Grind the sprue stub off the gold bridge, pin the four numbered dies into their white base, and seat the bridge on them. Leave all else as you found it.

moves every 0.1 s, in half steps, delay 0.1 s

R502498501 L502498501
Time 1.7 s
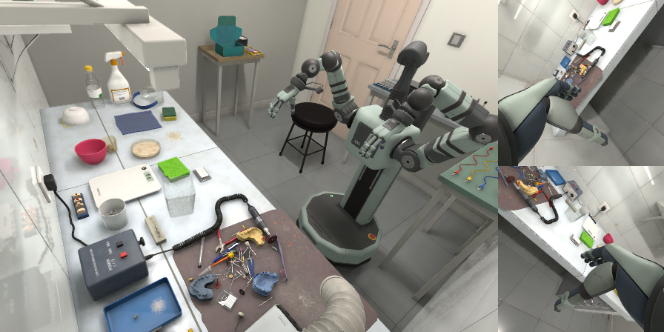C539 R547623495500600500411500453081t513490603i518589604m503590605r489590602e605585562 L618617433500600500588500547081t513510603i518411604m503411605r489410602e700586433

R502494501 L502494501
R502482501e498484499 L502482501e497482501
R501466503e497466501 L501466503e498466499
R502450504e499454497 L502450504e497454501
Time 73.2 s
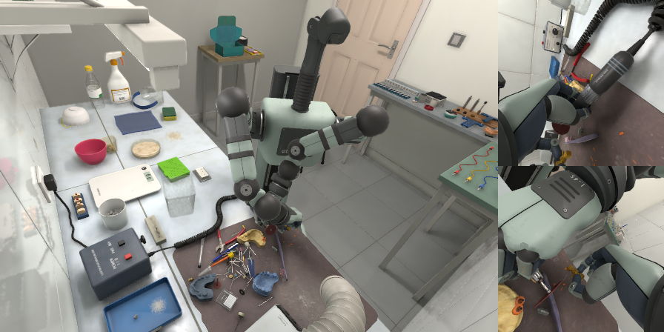C539 R549666382515599498580489558000t515528590i516545592m505537556r492535550e498578413 L533674391518593469588499548000t512465603i519455604m504460602r492464547e597582418

hold
hold
hold
hold
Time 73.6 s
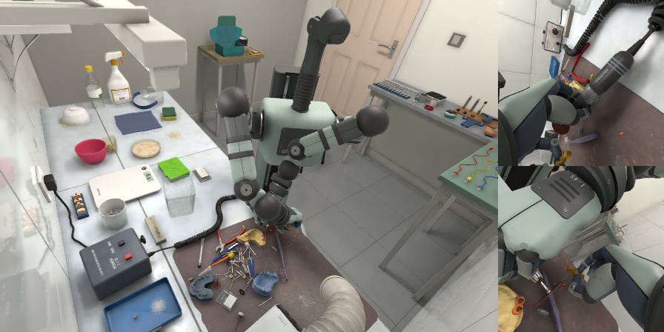C539 R549666382515599498580489558000t515528590i516545592m505537556r492535550e498578413 L533674391518593469588499548000t512465603i519455604m504460602r492464547e597582418

hold
hold
hold
hold
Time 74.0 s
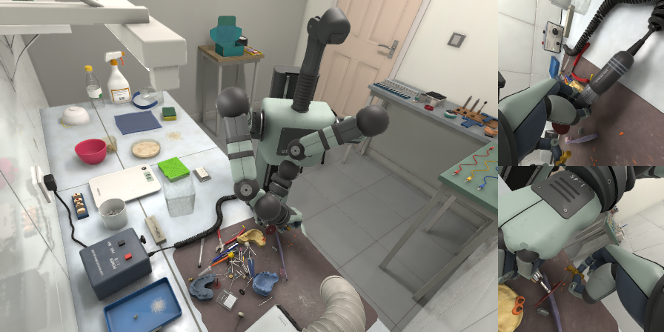C539 R549666382515599498580489558000t515528590i516545592m505537556r492535550e498578413 L533674391518593469588499548000t512465603i519455604m504460602r492464547e597582418

hold
hold
hold
hold
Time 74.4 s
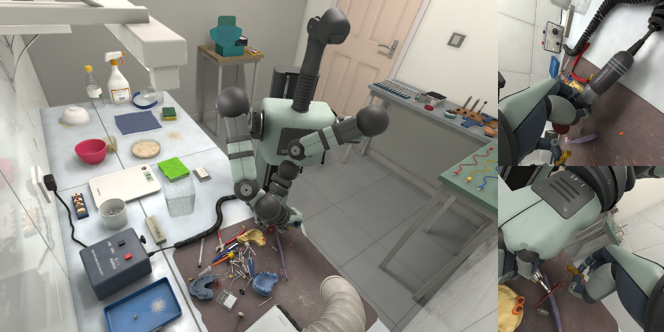C539 R549666382515599498580489558000t515528590i516545592m505537556r492535550e498578413 L533674391518593469588499548000t512465603i519455604m504460602r492464547e597582418

hold
hold
hold
hold
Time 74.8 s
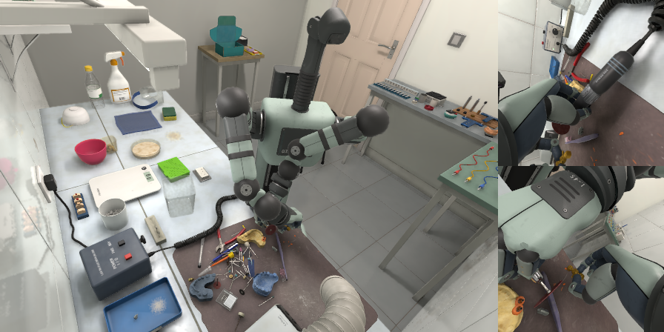C539 R549666382515599498580489558000t515528590i516545592m505537556r492535550e498578413 L533674391518593469588499548000t512465603i519455604m504460602r492464547e597582418

hold
hold
hold
R499498502498500503500
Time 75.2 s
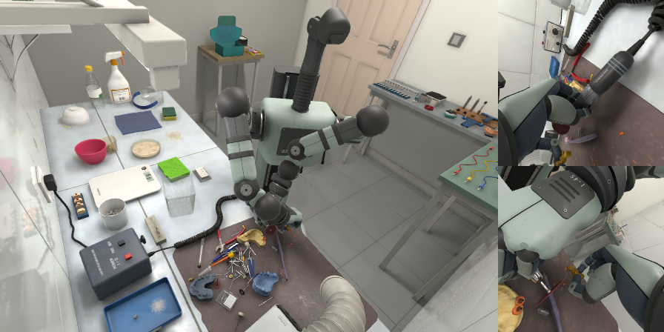C539 R549666382515599498580489558000t515528590i516545592m505537556r492535550e498578413 L533674391518593469588499548000t512465603i519455604m504460602r492464547e597582418

R497500501498500506500
R497500501500500507500
R497500501500500507500
R497500501500502507500
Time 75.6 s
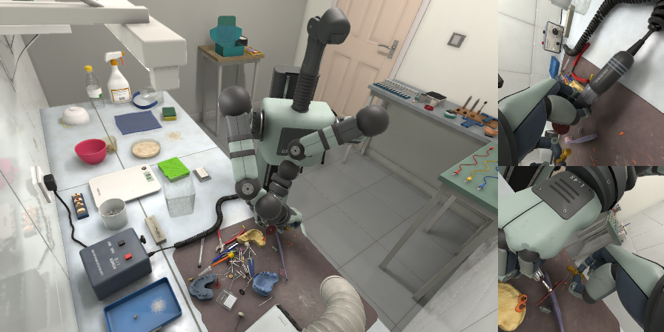C539 R549666382512599498581491558000t515528590i516545592m505537556r492535550e499577413 L533674391518593469588499548000t512465603i519455604m504460602r492464547e597582418

R496500502499502509500
R496500502499502509500
R497500501499502509500
R496500499500502507500
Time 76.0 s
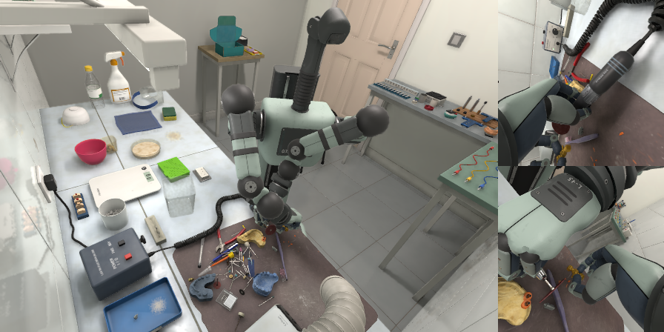C539 R547667382506600497582497558000t515528590i516545592m505537556r492535550e501576414 L533674391518593469588499548000t512465603i519455604m504460602r492464547e597582418

R496500499498500506500
R497500501498500506500
R497502501499500509500
R497500501499502509500
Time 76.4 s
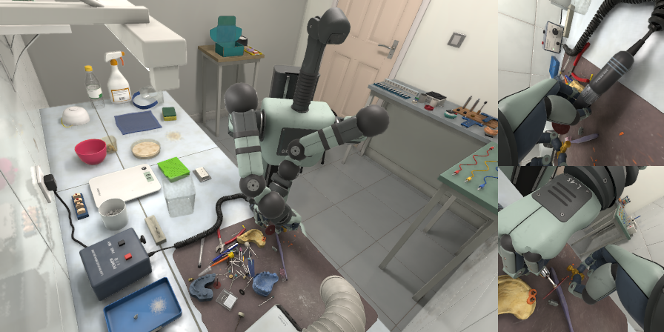C539 R546667381501600497582501557000t515528590i516545592m505537556r492535550e503575415 L533674391518593469588499548000t512465603i519455604m504460602r492464547e597582418

R497500501499502509500
R496500502500502507500
R496502502500502507500
R497500501500502507500
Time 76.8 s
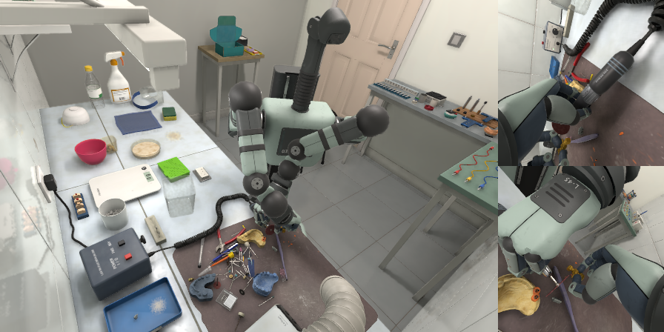C539 R545668381495600496583506556000t515528590i516545592m505537556r492535550e506574415 L533674391518593469588499548000t512465603i519455604m504460602r492464547e597582418

R497500501500500507500
hold
hold
hold
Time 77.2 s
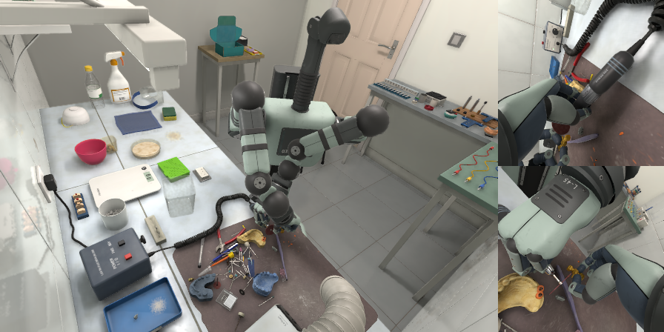C539 R544668381491600497583509556000t515528590i516545592m505537556r492535550e507574416 L533674391518593469588499548000t512465603i519455604m504460602r492464547e597582418

hold
Lt499492497i499506497
hold
hold
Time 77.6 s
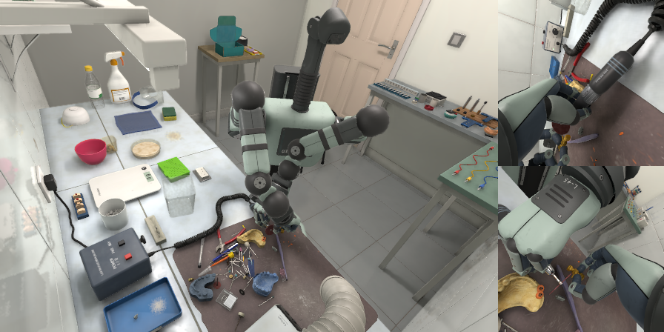C539 R544668381491600497583509556000t515528590i516545592m505537556r492535550e507574416 L533674391518593469588499548000t512465603i519455604m504460602r492464547e597582418

hold
hold
hold
hold
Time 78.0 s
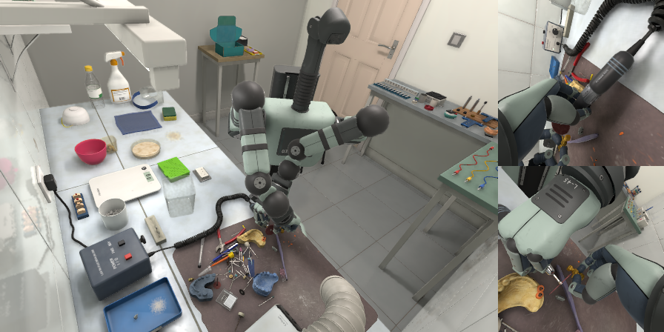C539 R544668381491600497583509556000t515528590i516545592m505537556r492535550e507574416 L533674391518593469588499548000t512465603i519456603m504460602r492464547e597582418

hold
hold
hold
hold
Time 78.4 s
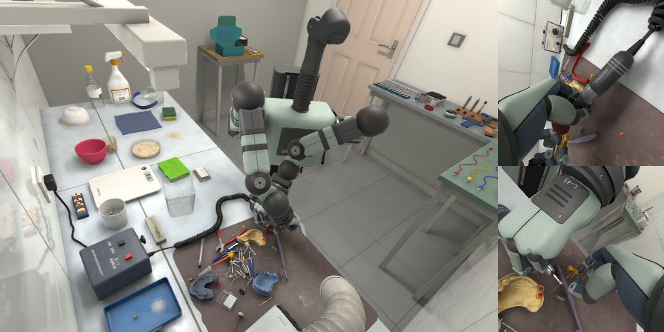C539 R544668381491600497583509556000t515528590i516545592m505537556r492535550e507574416 L533674391518593469588499548000t512465603i519456603m504460602r492464547e597582418

hold
hold
hold
hold
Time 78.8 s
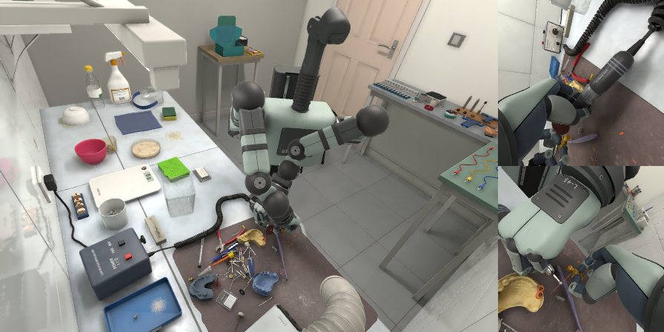C539 R544668381491600497583509556000t515528590i516545592m505537556r492535550e507574416 L533674391518593469588499548000t512465603i519456603m504460602r492464547e597582418

hold
hold
hold
hold
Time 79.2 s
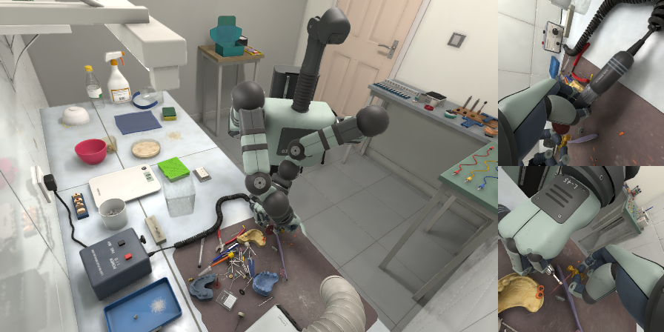C539 R544668381491600497583509556000t515528590i516545592m505537556r492535550e507574416 L533674391518593469588499548000t512465603i519456603m504460602r492464547e597582418

Li500504499
hold
hold
R499498502
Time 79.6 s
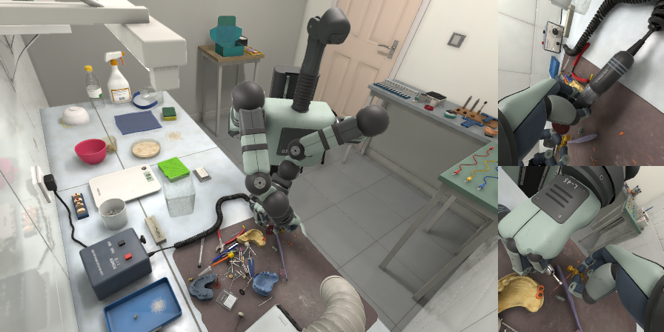C539 R544668381491600497583509556000t515528590i516545592m505537556r492535550e507574416 L533674391518593469588499548000t512465603i519455604m504460602r492464547e597582418

hold
R499496502
R499496502
hold
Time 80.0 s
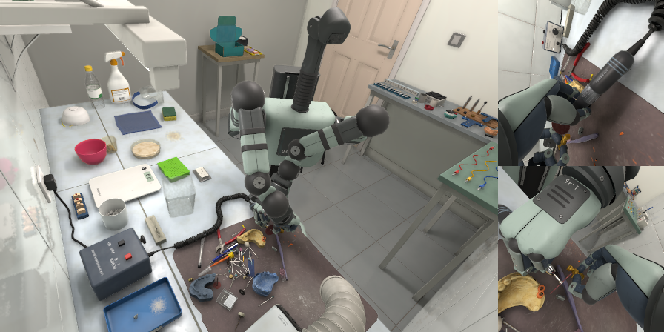C539 R544668381491600497583509556000t515528590i516545592m505537556r492535550e507574416 L533674391518593469588499548000t512465603i519455604m504460602r492464547e597582418

hold
R501498503
hold
hold
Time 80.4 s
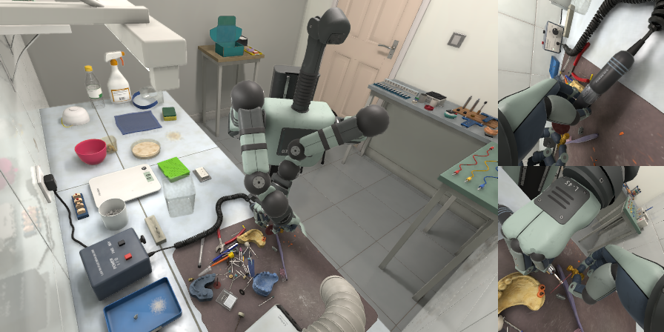C539 R544667381491600497583509556000t515528590i516545592m505537556r492535550e507574416 L533674391518593469588499548000t512465603i519455604m504460602r492464547e597582418

hold
hold
R499500502
hold
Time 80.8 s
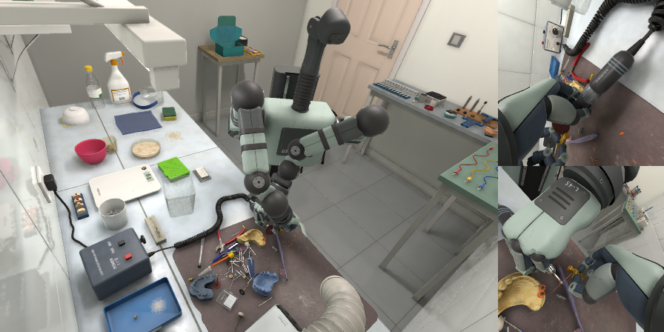C539 R544667381491600497583509556000t515528590i516545592m505537556r492535550e507574416 L533674391518593469588499548000t512465603i519455604m504460602r492464547e597582418

hold
hold
Li499506497
hold
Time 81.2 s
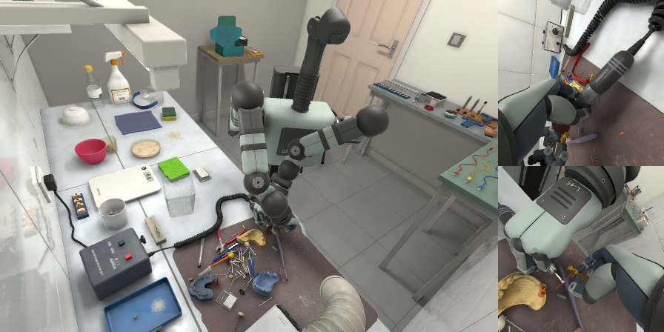C539 R543668381491600497583509556000t515528590i516545592m505537556r492535550e507574416 L533674391518593469588499548000t512465603i519455604m504460602r492464547e597582418

R501498503
hold
Li499504499
hold
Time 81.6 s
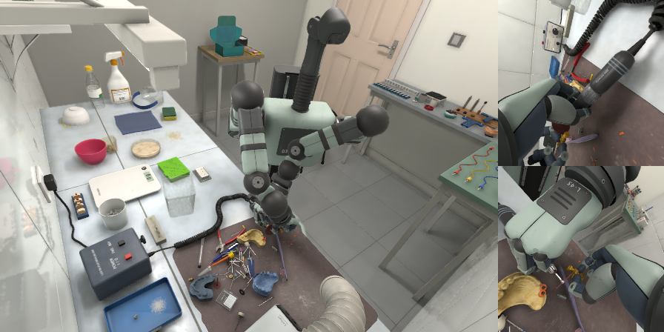C539 R543668381491600497583509556000t515528590i516545592m505537556r492535550e507574416 L533674391518593469588499548000t512465603i520456603m504460602r492464547e597582418

hold
hold
Li498505498
Lt500492497
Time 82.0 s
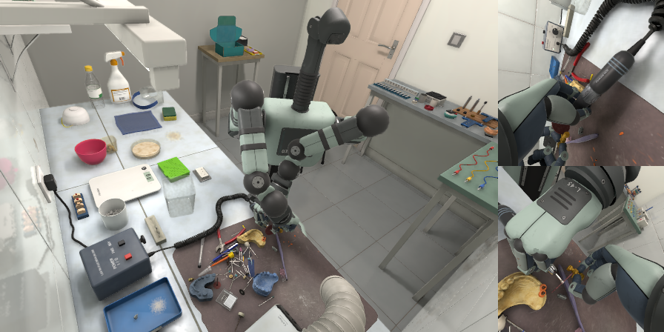C539 R543668381491600497583509556000t515528590i516545592m505537556r492535550e507574416 L533674391518593469588499548000t512465603i520456604m504460602r492464547e597582418

hold
hold
R501498503
hold
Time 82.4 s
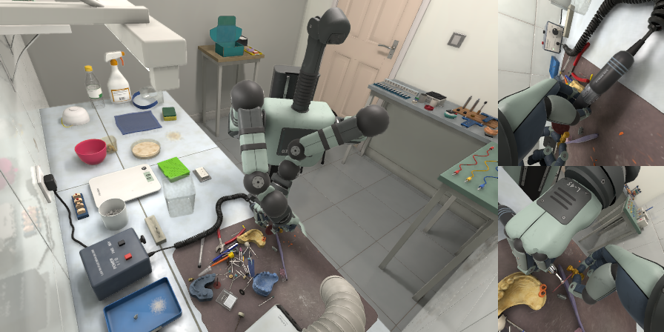C539 R543668381491600497583509556000t515528590i516545592m505537556r492535550e507574416 L533674391518593469588499548000t512465603i518455604m504460602r492464547e597582418

hold
hold
hold
hold
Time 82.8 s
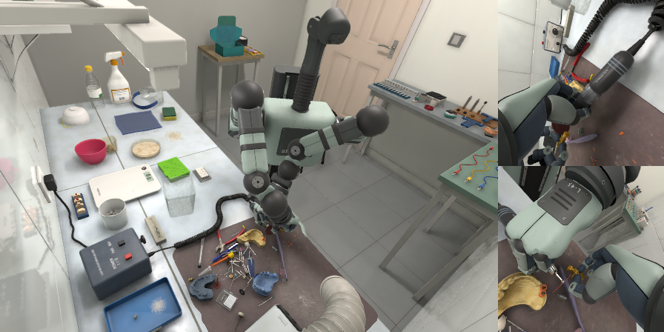C539 R543667381491600497583509556000t515528590i516545592m505537556r492535550e507574416 L533674391518593469588499548000t512465603i518455604m504460602r492464547e597582418

hold
R501500503
hold
hold
